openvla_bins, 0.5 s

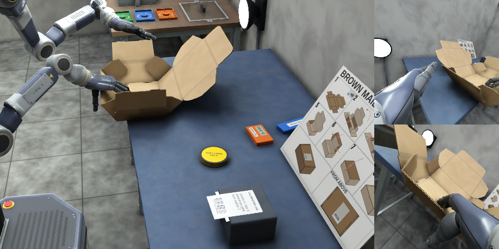R -262 -78 1587, 19 77 61, 91 -37 19, 96, tips 15 -12 123, 21 106 124, 4 108 126, -12 107 121, -28 103 103. L -230 -312 1813, 16 95 -26, -96 21 18, 27, tips 56 -104 75, 26 -140 101, 4 -151 106, -18 -145 97, -39 -121 88. Base. Camera 1638, 0 -83 -55

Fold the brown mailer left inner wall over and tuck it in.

128 128 128 128 128 128 237 128 128 128 128 128 128 128 127 128 128 128 128 128 128 128 167 114 131 64 97 139 70 128 128 128 128 128 128 128 128 128 128 128 128 128 128 128 128 128 128
